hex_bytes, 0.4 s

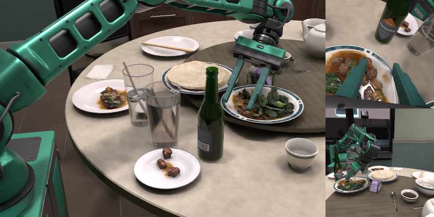R 176 510 942, -44 68 -58, -88 -19 44, 54. Camera 589, -2 49 87, 100 4 0

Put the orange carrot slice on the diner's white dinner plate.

7CA7F782E80080080094B
